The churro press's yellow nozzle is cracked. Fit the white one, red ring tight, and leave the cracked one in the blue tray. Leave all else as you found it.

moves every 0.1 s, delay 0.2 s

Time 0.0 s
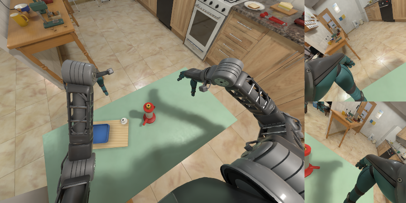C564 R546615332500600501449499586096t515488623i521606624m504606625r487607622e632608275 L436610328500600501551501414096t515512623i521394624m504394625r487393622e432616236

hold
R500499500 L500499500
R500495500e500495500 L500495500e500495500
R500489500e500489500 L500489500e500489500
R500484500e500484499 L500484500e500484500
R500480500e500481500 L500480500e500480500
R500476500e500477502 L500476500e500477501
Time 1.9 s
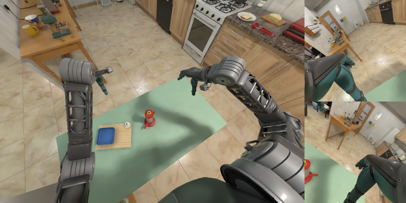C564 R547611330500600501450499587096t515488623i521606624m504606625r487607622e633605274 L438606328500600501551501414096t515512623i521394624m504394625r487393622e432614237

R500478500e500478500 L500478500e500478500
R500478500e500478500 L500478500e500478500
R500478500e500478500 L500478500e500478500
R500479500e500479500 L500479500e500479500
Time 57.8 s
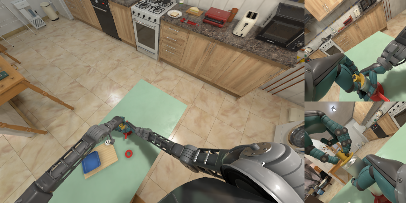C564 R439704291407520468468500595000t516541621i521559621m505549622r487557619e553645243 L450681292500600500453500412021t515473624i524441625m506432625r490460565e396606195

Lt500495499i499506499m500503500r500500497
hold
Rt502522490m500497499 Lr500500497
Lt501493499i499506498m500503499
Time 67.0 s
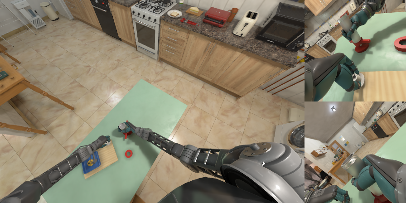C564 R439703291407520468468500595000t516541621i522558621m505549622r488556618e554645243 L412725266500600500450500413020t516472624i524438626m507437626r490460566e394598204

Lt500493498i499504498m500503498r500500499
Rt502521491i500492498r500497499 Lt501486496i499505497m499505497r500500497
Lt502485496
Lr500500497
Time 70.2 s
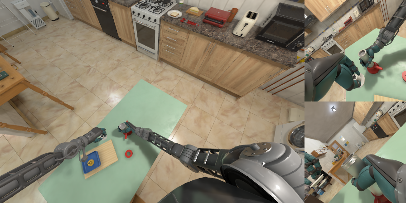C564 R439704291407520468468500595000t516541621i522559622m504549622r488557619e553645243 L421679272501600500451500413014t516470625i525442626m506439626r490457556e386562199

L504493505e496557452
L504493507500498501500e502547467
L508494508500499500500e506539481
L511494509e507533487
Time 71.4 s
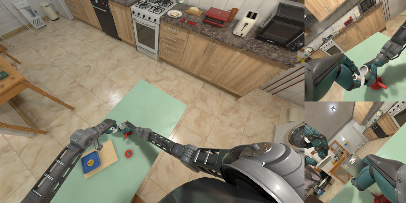C564 R439703291407520468468500595000t516541621i521558621m505550623r488556619e554645243 L441672286500600500452500412014t516470625i525442626m506439626r490457556e396610181

L515511509e523523506
L505509503e512512501
L501503501
hold
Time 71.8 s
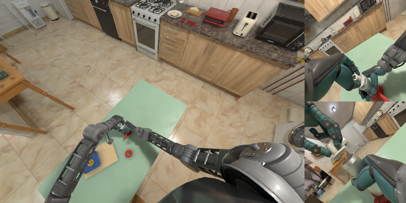C564 R439703291407520468468500595000t516541621i521558621m504549622r488556619e554645243 L451675292500600500453500412014t516470625i525442626m506439626r490457556e408624186

L500500500t502482494i497509496m500509496
hold
hold
Lt501488496i499507498m500506497
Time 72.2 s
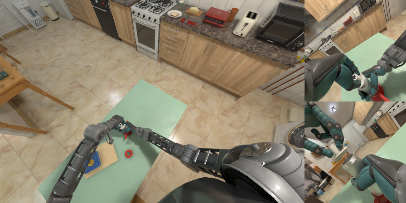C564 R439703291407520468468500595000t516541621i521558621m504549622r488556619e554645243 L451676292500600500453500412014t516470624i524442625m506439626r490457556e409625186

hold
hold
hold
L499503501
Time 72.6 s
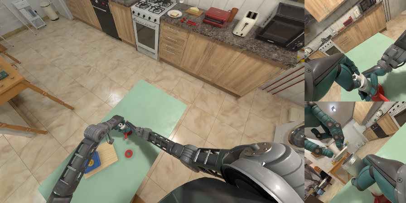C564 R439703291407520468468500595000t516541621i521558621m504549622r488556619e554645243 L451676292500600500453500412015t516471624i524442626m506439625r490457556e409625186

L498507502e507506500
L498508502e510509500
L499507501e509508499
Ri499493498m500496498r500496498 L499506501
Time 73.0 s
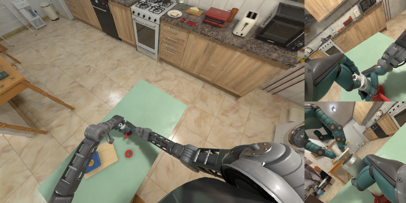C564 R439703291407520468468500595000t516541621i521558621m504549622r488556619e554645243 L450678293500600500453500412015t516471624i524442626m506439625r490457556e411626186

L500506500
L500506500
L500506499
L500505500
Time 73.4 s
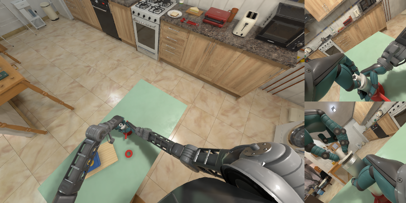C564 R439703291407520468468500595000t516541621i521558621m504549622r488556618e554645243 L450680293500600500453500412015t516470624i524442626m506439625r490457556e413629186

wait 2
Lt501485496i498507497m500507497
Lt500490497i498505498m500505498
L500500499t500497499i500502499m500502499
L500499499t500501500i500499500m500499500
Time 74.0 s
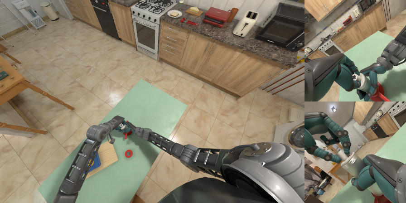C564 R439703291407520468468500595000t516541621i521558621m504549622r488556618e554645243 L450681293500600500452500412015t516471624i524442625m506440625r490457556e414629186

Lt500503500i500497500m500497500
L500496500t500505500i500495500m500495500
L500485500t500516500i500480500m500482500r500502504e505504500
L501475498t500526500i500471500m500472500r500503506e507506497
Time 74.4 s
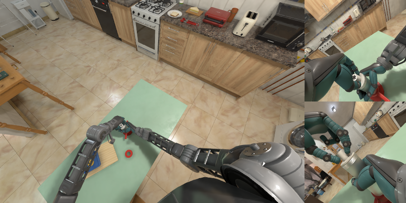C564 R439703291407520468468500595000t516541621i521558621m504549622r488556618e554645243 L450681293500600500453500412020t515473624i524440625m506437625r490457556e413629186

L504474484500498500500t500519500i499475500m500478500r500502507e512510484
L507480468499497500500r500501506e520515468
Rt501521491r500497499 L509491455499496500500i500497500r500500504e529519456
L510498450499495500500e536518449
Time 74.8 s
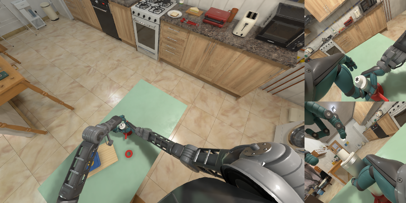C564 R432707291407520468468500595000t516541621i520559621m504549622r488555618e546648243 L443675288500600501454500411070t515496624i524411626m506411626r490460563e409634183

L510505448499495500500e543514445
L510510449500495500500e547508444
L509521454500494500500e547502448
L508531460499494501500e542497455
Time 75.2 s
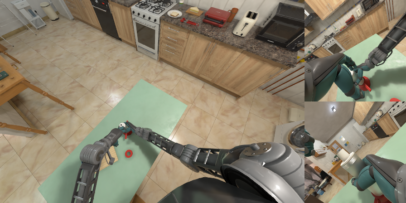C564 R439703291407520468467500595000t516541621i520558621m504549622r488556618e554645244 L455671268501600500461500408072t515497624i524410626m506410625r490460566e431638162

L506541470499496501500e540496467
R502502495 L501500497500500500500 B500500500
R500501498500500500500
L500501498
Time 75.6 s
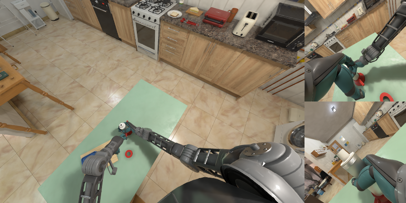C564 R432707291407520468468500595000t515541621i520558621m504549622r488556618e546648243 L448677260501600501464501407072t515497624i524410626m506410625r490460566e433642150

hold
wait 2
L503500498500501499500
L506498500502503498500
L510496502503505497500
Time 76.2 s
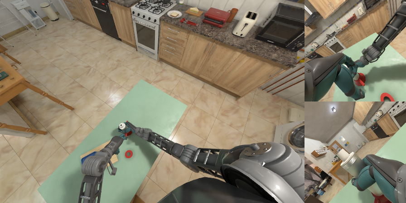C564 R432707291407520468468500595000t516541621i520559621m504549622r488556618e546648243 L448677261500600501464501407072t515497624i524410626m506410625r490460566e433642149

L514494503505506496500e492498501
L517491505507508495500e489497501
L520488505508509493500e488496501
L523486504509510491500e487495501
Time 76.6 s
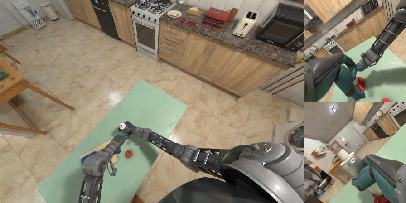C564 R432707291407520468468500595000t516541621i520558621m504549622r488556618e546648243 L453675262505600506459507409072t515497624i524410626m506410625r490460566e432642150

L526483504510511490500e485494501
L527480502511511489500e484493501
L528477504512510487500e483493501
L528475503512509485500e482492502
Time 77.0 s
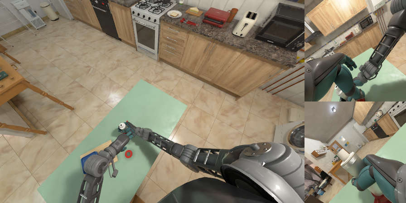C564 R432706290407520468468500595000t516541621i520558621m504549622r488556618e546648243 L463669264518597516448523418072t515497624i524410626m506410625r490460566e427640150

L526474501511507484500e481491502
L523472500510505484500e480489502
L519472500510503483500e480488502
L513473501508501483500e480487501
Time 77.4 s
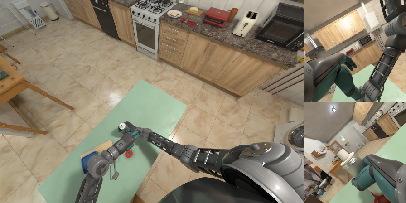C564 R432706290407520468468500595000t516541621i520558621m504549622r488556618e546648243 L475659266540587528445547431072t515497624i524410626m506410625r490460566e419636151

L508476501506498483500e480487501
L503479503504495484500e480486501
Rt500521492m501496499 L497484504502493485500e481485500
L491487507500490487500e482484501
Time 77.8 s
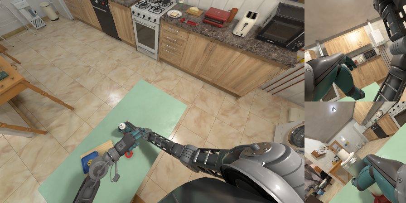C564 R432707290407520468468500595000t516541621i520558621m504549622r488556618e546648243 L482647266560572537458566438072t515497624i524410626m506410625r490460566e411631152

L485493511500486491500e484485501
L480499514500482496500e485486501
L475508514497480501500
L472517511493481505500e487487502
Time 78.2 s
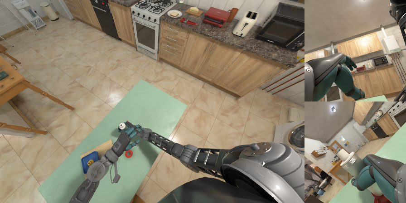C564 R432707290407520468468500595000t515540622i521558621m505549623r488556618e546648243 L479641269565560547480573434072t515497624i524410626m506410625r490460566e403624152

L470525506490482507500e489488501
Rt501522490 L469533500486483510500e489487501
L469536493484485512500e489486501
L471539486482487513500e490486500
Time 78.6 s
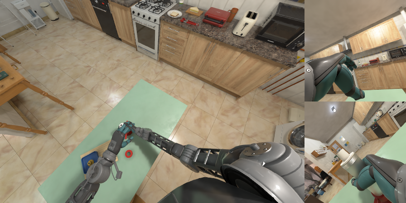C564 R432707290407520468468500595000t515540622i521558621m505549623r488556618e546648243 L467648275548567557496566425072t515497624i524410626m506410625r490460566e397619153

Rt500521491i500493499m500494497 L473539480480490513500e491487500
L476537476479493512500e491488500
L478534473479495511500e492489500
L481530471481497511500
